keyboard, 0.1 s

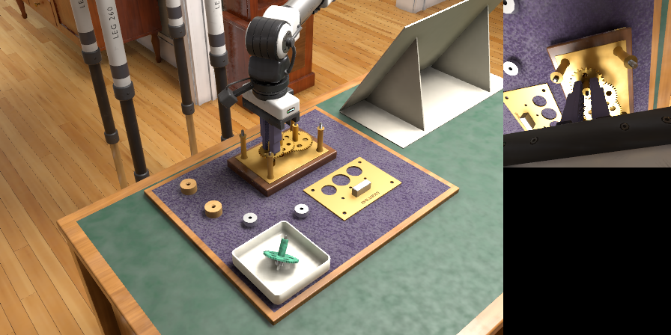R 13 614 831, 0 100 0, -63 0 78, 11. Base. Camera 697, -3 63 78, 100 4 0

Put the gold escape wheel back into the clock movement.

> z19
